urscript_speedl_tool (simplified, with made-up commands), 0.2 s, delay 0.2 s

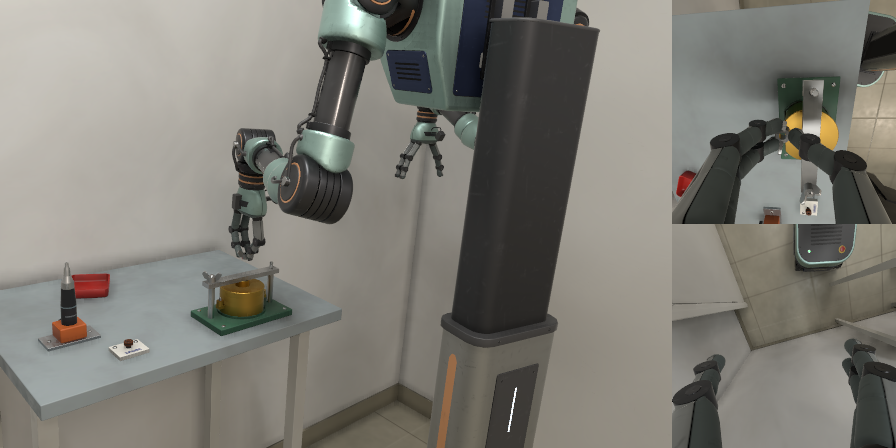R 271 276 1687, 0 100 0, -86 0 -51, 126, tips 0 -75 146, 12 74 147, -12 74 147. L -164 400 1207, -5 100 6, 63 8 -77, 5, tips 0 13 145, 12 -8 146, -12 -11 146. Base. Camera 1380, 2 26 97, 100 -8 0

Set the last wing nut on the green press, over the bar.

right: speedl(in_tool([0.000, -0.002, 0.001, -0.01, 0.00, 0.00]), a=5)
right: rq_move(0)
right: set_thumb([0.000, 0.000, 0.000])
right: set_index([0.000, 0.000, 0.000])
right: set_middle([0.000, 0.000, 0.000])
left: speedl(in_tool([0.037, 0.037, 0.011, -0.02, -0.03, -0.15]), a=5)
left: rq_move(255)
left: set_thumb([0.000, 0.015, 0.007])
left: set_index([0.000, -0.010, 0.005])
left: set_middle([0.000, -0.010, 0.005])
set_base([0.000, 0.000, 0.00])
